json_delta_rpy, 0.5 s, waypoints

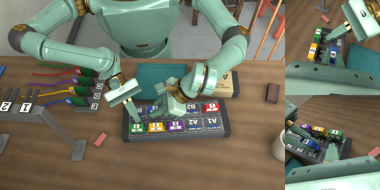R 687 -26 57, 70 38 -60, 48 -88 0, 0. L 673 30 73, -3 -66 -75, -100 3 1, 14. Camera 1034 50 724, -55 -7 -83, 4 99 -11

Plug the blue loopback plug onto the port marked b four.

{"right": {"position": {"x": 0.5, "y": 0.0, "z": -7.6}, "rotation": {"roll": -0.4, "pitch": 0.9, "yaw": -0.1}}, "left": {"position": {"x": 1.2, "y": -0.2, "z": -10.8}, "rotation": {"roll": 0.0, "pitch": 0.1, "yaw": 0.1}, "grip": 0.00}}
